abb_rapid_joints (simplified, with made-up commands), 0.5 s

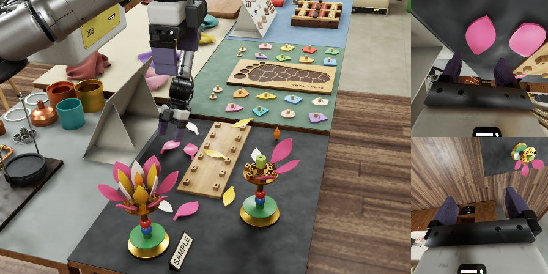R joints 111 64 -86 101 104 -110 40, 469 -389 650, 0 0 -100, 0 100 0, 94. L joints 31 55 -105 111 45 -31 -41, 165 200 57, -16 -43 -89, 94 -33 0, 66. Torso joints 555. Base. Camera 761 -1086 975, -28 78 -55, 95 31 -5
T_ROB_R: MoveAbsJ [111.0,64.4,-86.3,101.3,104.0,-110.2,39.7], v10, fine, tool0;
T_ROB_R: g_MoveTo 94.0;
T_ROB_L: MoveAbsJ [31.2,54.6,-104.8,110.7,45.0,-31.4,-40.5], v10, fine, tool0;
T_ROB_L: g_MoveTo 65.8;
Set_torso [555.1];
Set_base [0.0,0.0,0.0];

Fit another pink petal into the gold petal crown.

T_ROB_L: MoveAbsJ [30.5,54.1,-105.3,109.5,44.5,-30.3,-41.5], v20, fine, tool0;
